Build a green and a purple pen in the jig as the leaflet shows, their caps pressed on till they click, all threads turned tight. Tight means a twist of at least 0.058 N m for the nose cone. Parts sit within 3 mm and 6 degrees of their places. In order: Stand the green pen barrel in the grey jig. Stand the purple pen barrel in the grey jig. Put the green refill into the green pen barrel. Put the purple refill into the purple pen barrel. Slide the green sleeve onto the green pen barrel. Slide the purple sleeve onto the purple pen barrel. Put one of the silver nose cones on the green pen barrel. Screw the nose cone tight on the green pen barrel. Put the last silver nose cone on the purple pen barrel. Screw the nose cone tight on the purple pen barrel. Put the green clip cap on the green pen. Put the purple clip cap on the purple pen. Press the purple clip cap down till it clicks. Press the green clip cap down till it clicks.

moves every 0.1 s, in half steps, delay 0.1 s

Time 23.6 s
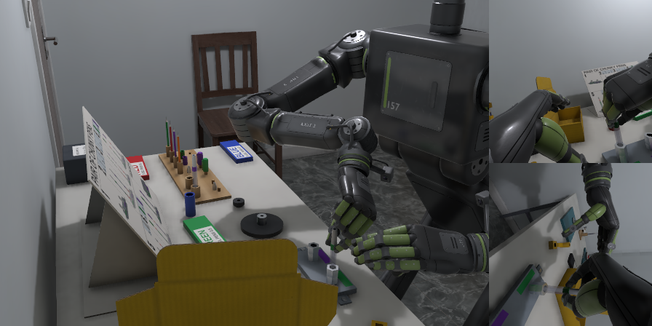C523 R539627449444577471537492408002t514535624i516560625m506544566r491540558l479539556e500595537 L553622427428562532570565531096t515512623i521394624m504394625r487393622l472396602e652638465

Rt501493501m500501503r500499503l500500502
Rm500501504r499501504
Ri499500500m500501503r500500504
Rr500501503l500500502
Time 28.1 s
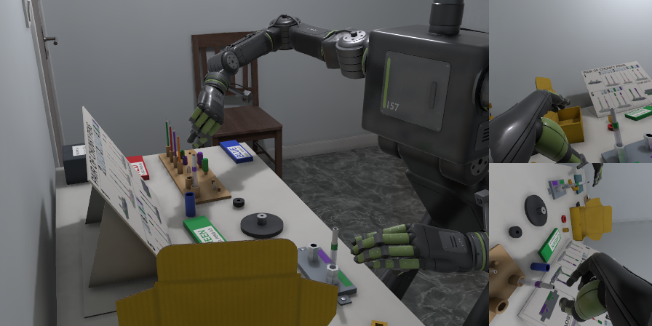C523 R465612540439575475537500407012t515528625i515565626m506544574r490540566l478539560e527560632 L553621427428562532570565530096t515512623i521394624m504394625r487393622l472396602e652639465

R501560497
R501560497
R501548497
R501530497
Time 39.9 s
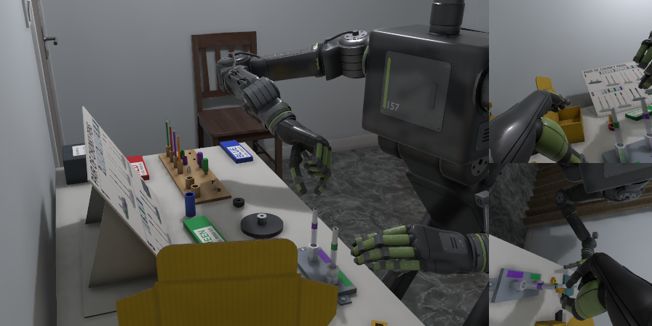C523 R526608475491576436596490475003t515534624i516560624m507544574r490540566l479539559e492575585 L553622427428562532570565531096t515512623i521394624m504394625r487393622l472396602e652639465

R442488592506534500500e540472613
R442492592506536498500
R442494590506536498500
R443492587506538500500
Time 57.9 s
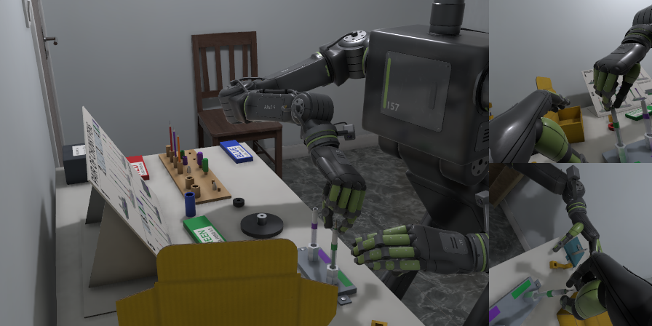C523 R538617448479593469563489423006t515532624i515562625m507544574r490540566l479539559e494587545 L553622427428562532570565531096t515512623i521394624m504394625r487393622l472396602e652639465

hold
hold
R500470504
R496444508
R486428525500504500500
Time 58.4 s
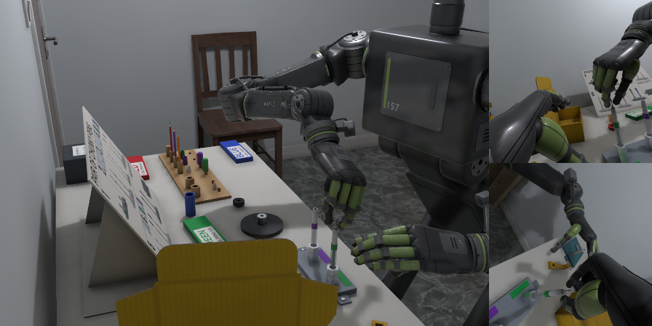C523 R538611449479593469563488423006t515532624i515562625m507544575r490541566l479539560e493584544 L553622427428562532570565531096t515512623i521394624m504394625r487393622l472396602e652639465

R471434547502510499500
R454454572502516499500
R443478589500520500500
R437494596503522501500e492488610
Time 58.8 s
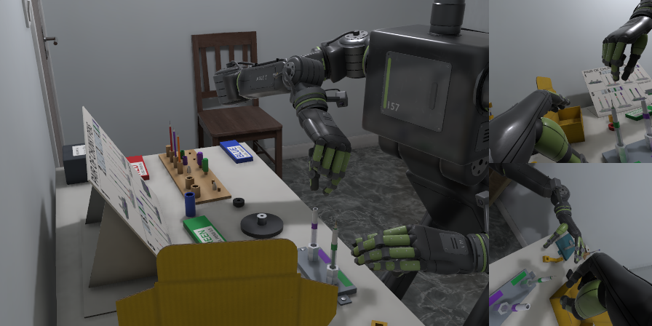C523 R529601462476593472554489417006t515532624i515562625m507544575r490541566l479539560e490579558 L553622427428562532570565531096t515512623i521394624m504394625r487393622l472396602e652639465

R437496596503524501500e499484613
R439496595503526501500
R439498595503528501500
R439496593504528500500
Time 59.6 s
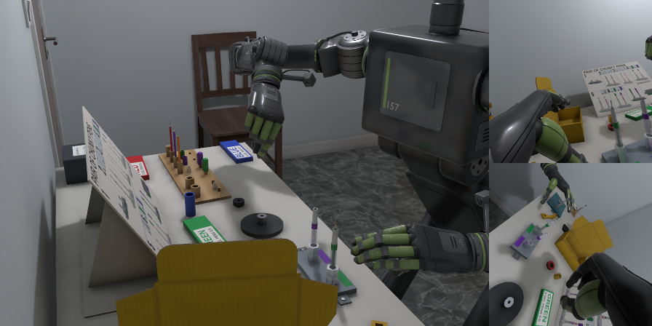C523 R501600504467593487516492402006t515532624i515562625m507544575r490541566l479539560e501571606 L553621427428562532570565530096t515512623i521394624m504394625r487393622l472396602e652639465

R438496591504532500500
R438496591504532499500
R436496592502532499500
R436496592503532501500
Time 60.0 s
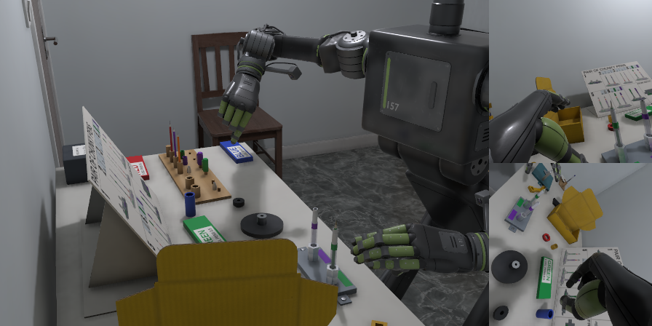C523 R487600524465594497492494400006t515532624i515562625m507544575r490541566l479539560e515564623 L553621427428562532570565530096t515512623i521394624m504394625r487393622l472396602e652639465

R437496589504532500500
R435496590504532499500
R435498590504530499500
R437498589504528499500e544486526
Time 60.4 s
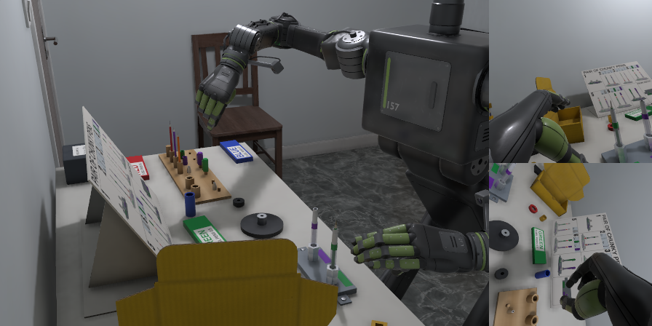C523 R473600544466594507469496405006t515532624i515562625m507544575r490541566l479539560e527558632 L553621427428562532570565530096t515512623i521394624m504394625r487393622l472396602e652639465

R437496589502528499500
R434496593502530499500
R436496592504528499500
R436496592504526499500
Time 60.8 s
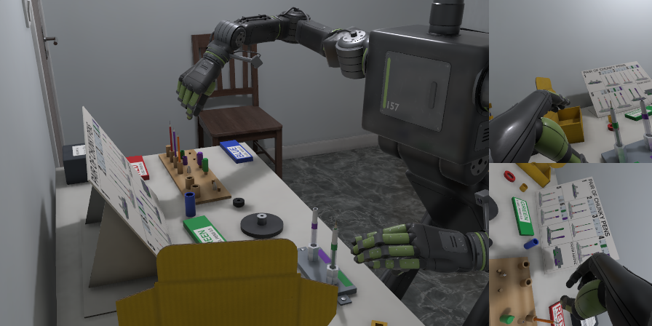C523 R459599565470594515450498413006t515532624i515562625m507544575r490541566l479539560e534556635 L553621427428562532570565530096t515512623i521394624m504394625r487393622l472396602e652639465

R437498589502524499500
R444508578502520499500
R452522567502518499500
R468534542503512501500
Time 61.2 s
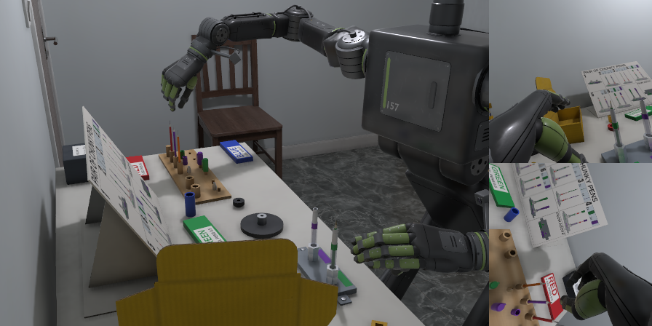C523 R447602583474594521437500422006t515532624i515562625m507544575r490541566l479539560e535555636 L553621427428562532570565530096t515512623i521394624m504394625r487393622l472396602e652639465

R487540518503508501500
R497526503
R501508497
R501498497
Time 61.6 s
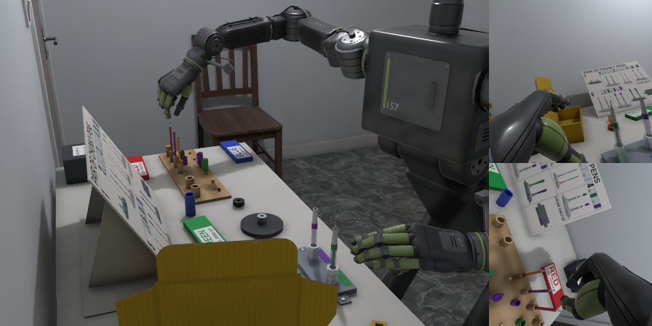C523 R446608586474594522434500425006t515532624i515562625m507544575r490541566l479539560e535554636 L553621427428562532570565530096t515512623i521394624m504394625r487393622l472396602e652639465

hold
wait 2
R500498496
R500496494
hold
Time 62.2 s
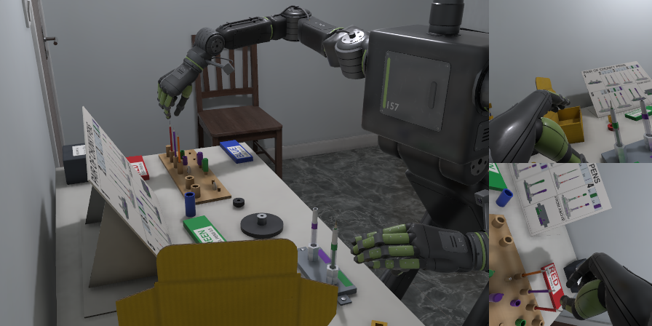C523 R446607585474594522434500425006t515532624i515562625m507544575r490541566l479539560e534555636 L553621427428562532570565530096t515512623i521394624m504394625r487393622l472396602e652639465

R500498496
hold
hold
R501516497
R501536497
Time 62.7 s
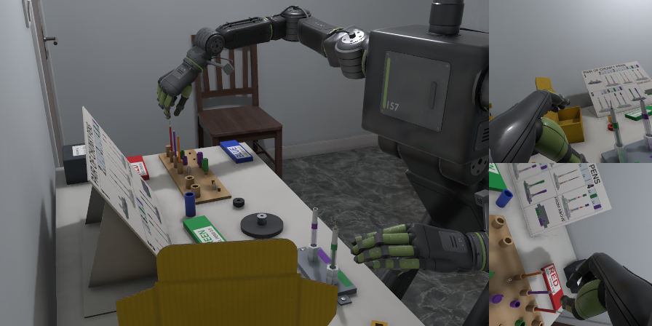C523 R446609585474594522434500425006t515532624i515562625m507544575r490541566l479539560e534555635 L553621427428562532570565530096t515512623i521394624m504394625r487393622l472396602e652639465

R502544499e498508501
R502544499
R501534497
R501526497
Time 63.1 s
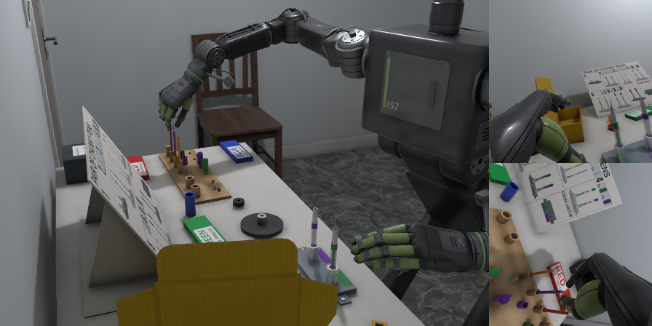C523 R446618585474594522435500424006t515532624i515562625m507544575r490541566l479539560e533556635 L553621427428562532570565530096t515512623i521394624m504394625r487393622l472396602e652638465

R501512497
hold
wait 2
Rt500505500i500496500
hold
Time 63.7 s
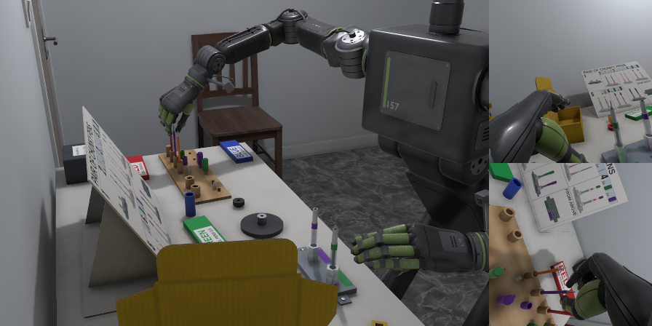C523 R446620585474594522434500424006t515532624i515562625m507544575r490541566l479539560e533556635 L553621427428562532570565530096t515512623i521394624m504394625r487393622l472396602e652638465

Rt500505500i500495500
Rt500504500i500495500
Rt500504500i500495500
hold
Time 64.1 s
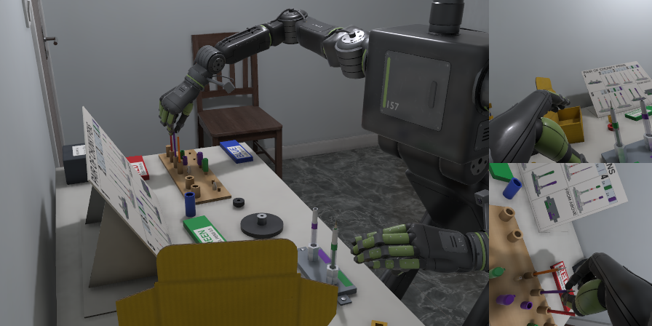C523 R446620585474594522434500424000t515537625i516556626m507544575r490541566l479539560e533556635 L553621427428562532570565530096t515512623i521394624m504394625r487393622l472396602e652638465

Rt501504498i501496498m500500499r500500499l500500499
Rt501506498i501494498m500500497r500500497l500500497
Rt501507498i501493498
Rm500500497r500500497l501500497
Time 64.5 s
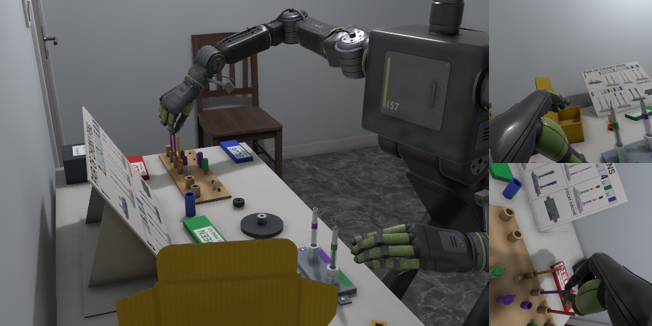C523 R446620585474594522434500424000t515538624i516555626m507544572r490541564l478539557e533556635 L553621427428562532570565530096t515512623i521394624m504394625r487393622l472396602e652638465

Rm500500497r500500497l501501498
Rm500500497l501501498
hold
Rm500500498r500501498l501500500
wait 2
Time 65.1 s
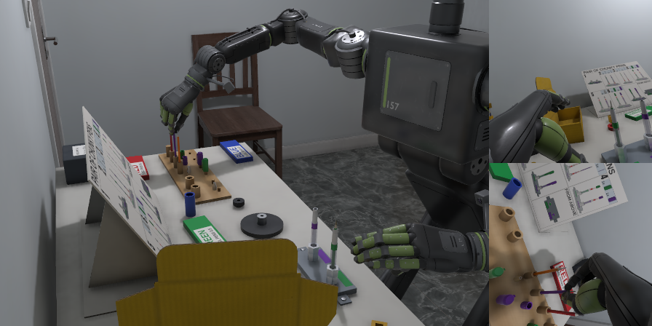C523 R446620585474594522434500424000t515538625i516555626m507544567r490541560l480540555e533556635 L553621427428562532570565530096t515512623i521394624m504394625r487393622l472396602e652638465

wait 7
R499472498
R499442498
R501412497
R505396496500496500500
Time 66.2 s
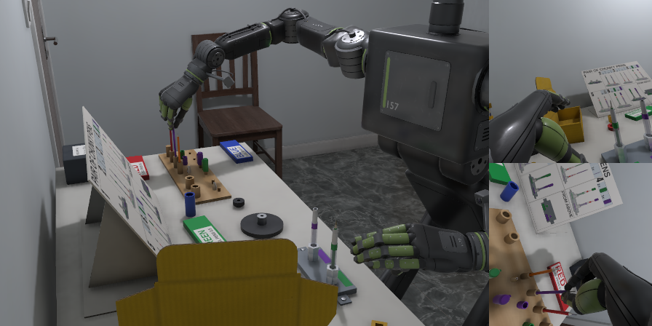C523 R446612585474594522434500425000t515538625i516555626m507544567r490541560l480540555e534555636 L553621427428562532570565530096t515512623i521394624m504394625r487393622l472396602e652638465

R510388486500488500500
R520396473500482500500
R537418450498478501500
R552442427498476501500
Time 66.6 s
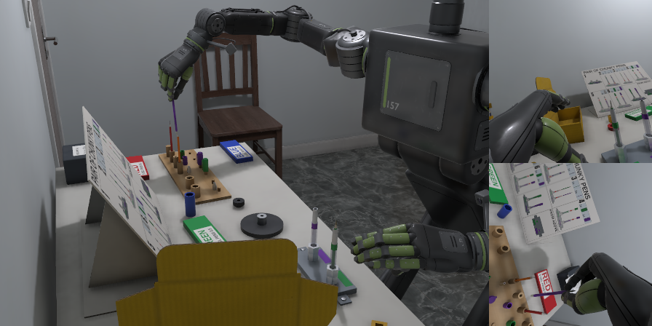C523 R449590581472594519442499419000t515538625i516555626m507544567r490541560l480540555e534555636 L553621427428562532570565530096t515512623i521394624m504394625r487393622l472396602e652638465

R562466413500472500500e485514495
R567486409500472500500
R568494407497472499500
R567496409497470499500
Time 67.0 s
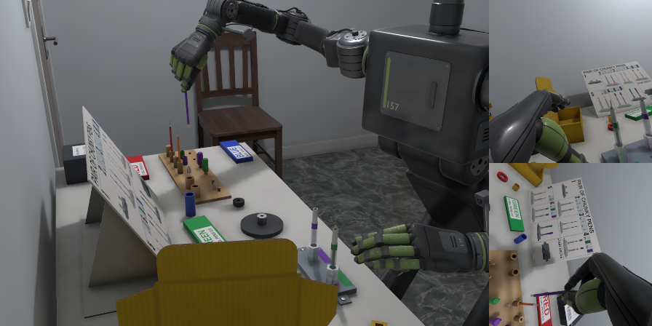C523 R462584563468594513459498409000t515538625i516555626m507544567r490541560l480540555e531557634 L553621427428562532570565530096t515512623i521394624m504394625r487393622l472396602e652639465

R567494409497470499500
R567494409498470501500
R568494409498468501500
R567494409497466499500
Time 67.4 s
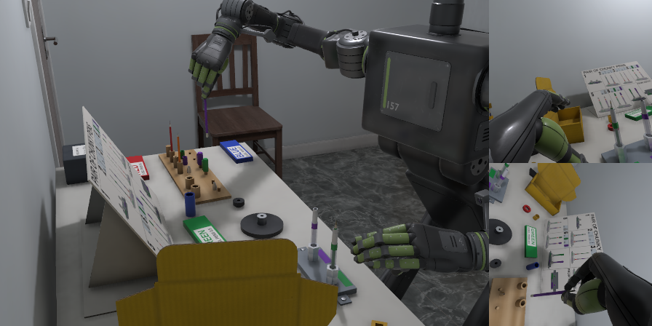C523 R476583543466594504481497402000t515538625i516555626m507544567r490541560l480540555e523560629 L553621427428562532570565530096t515512623i521394624m504394625r487393622l472396602e652639465

R567494409499466498500
R566494407497466499500
R567496409498468501500
R567494409498468501500e432514427
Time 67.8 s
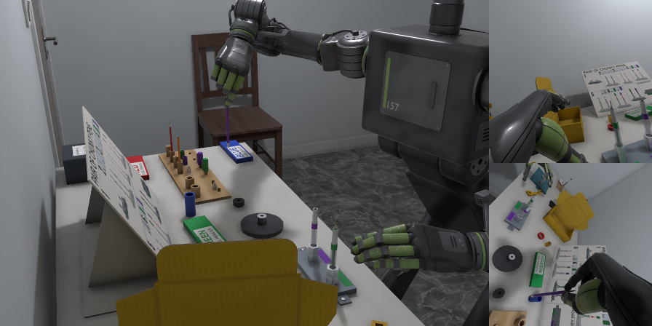C523 R490582524466594494506496400000t515538625i516555626m507544567r490541560l480540555e509564617 L553621427428562532570565530096t515512623i521394624m504394625r487393622l472396602e652639465

R568494409497468499500e435512417
R567494409497468499500e439508405
R567496409497468499500e445508399
R567494409497470499500
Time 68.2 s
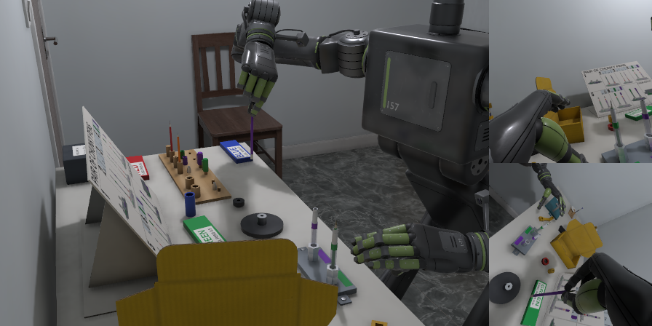C523 R505581504469594485529495404000t515538625i516555626m507544567r490541560l480540555e495566597 L553622427428562532570565531096t515512623i521394624m504394625r487393622l472396602e652639465

R565494412497472499500
R567494411498472501500
R565494410498474501500
R565496412497476499500
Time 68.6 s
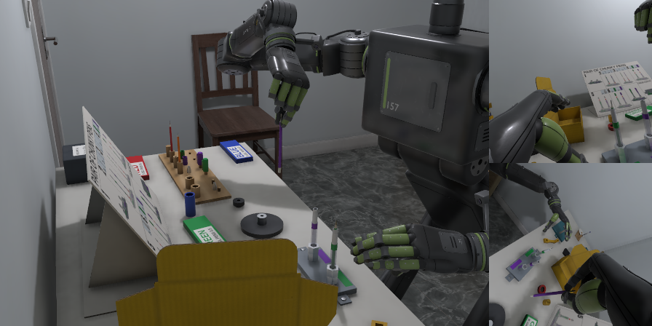C523 R519580484473594479548494413000t515538625i516555626m507544567r490541560l480540555e488567572 L553621427428562532570565531096t515512623i521394624m504394625r487393622l472396602e652639465

R561506422497478499500
R551520436499482498500
R530534461499488498500
R513540484498492501500
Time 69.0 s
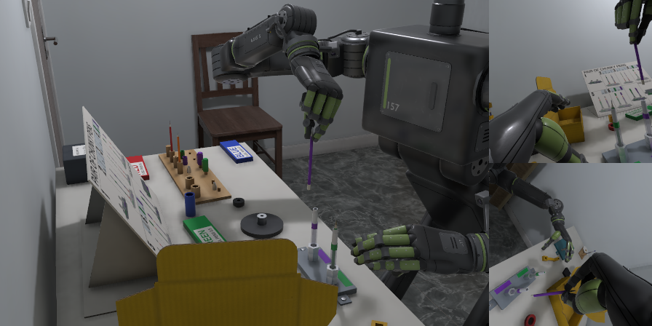C523 R531583468478594475561493421000t515538625i516555626m507544567r490541560l480540555e488569556 L553622427428562532570565531096t515512623i521394624m504394625r487393622l472396602e652639465

R504526499
hold
hold
R501498502
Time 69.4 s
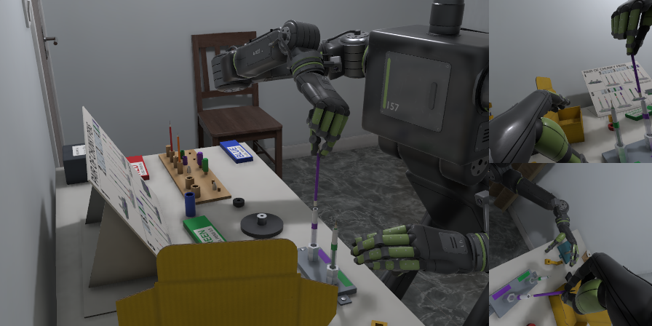C523 R532588467478594474563493422000t515538625i516555626m507544567r490541560l480540555e489571556 L553621427428562532570565531096t515512623i521394624m504394625r487393622l472396602e652639465

hold
hold
R500498504
R500500506
hold
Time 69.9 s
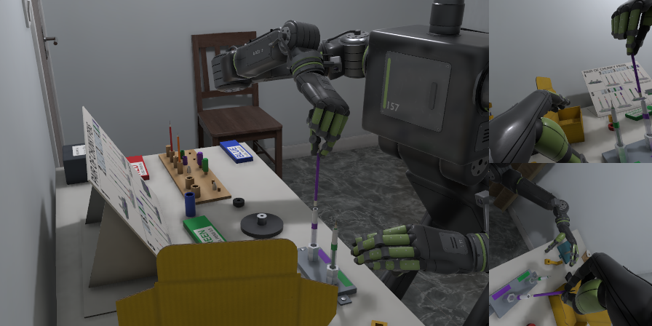C523 R532588467478594474563493422000t515538625i516555626m507544567r490541560l480540555e489572556 L553622427428562532570565531096t515512623i521394624m504394625r487393622l472396602e652639465

hold
hold
R501502502
R501508502e500500504
R501510502499500498500e500502506
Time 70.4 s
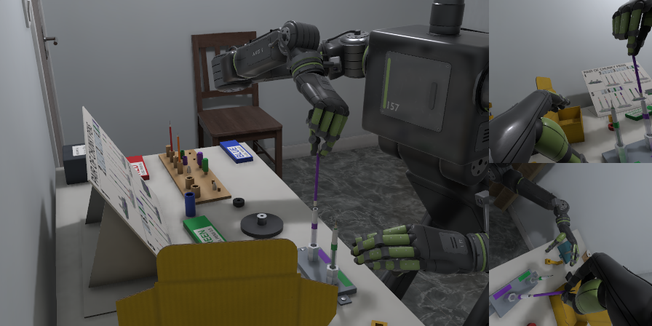C523 R532589467478594474563493422000t515538625i516555626m507544567r490541560l480540555e488572557 L553622427428562532570565531096t515512623i521394624m504394625r487393622l472396602e652639465

R501508502
R501510502
R501510502
hold
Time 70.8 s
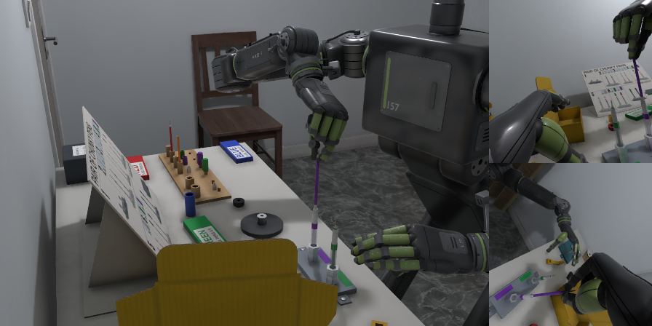C523 R531591467479594473562492422000t515538625i516555626m507544567r490541560l480540555e489573558 L553622427428562532570565531096t515512623i521394624m504394625r487393622l472396602e652639465

hold
hold
R501520502
R501544502
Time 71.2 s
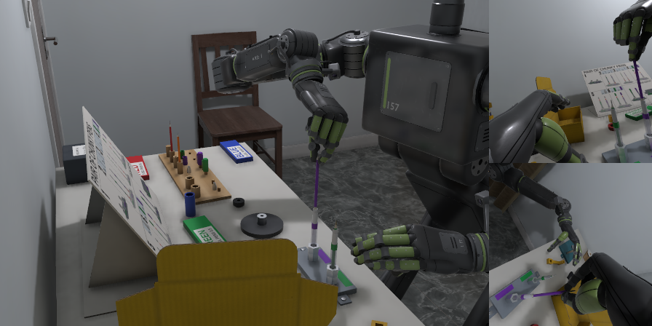C523 R532593467479594473563492422000t515538625i516555626m507544567r490541560l480540555e489574558 L553622427428562532570565531096t515512623i521394624m504394625r487393622l472396602e652639465

R501564502
R501572502
R501576502
R501568502
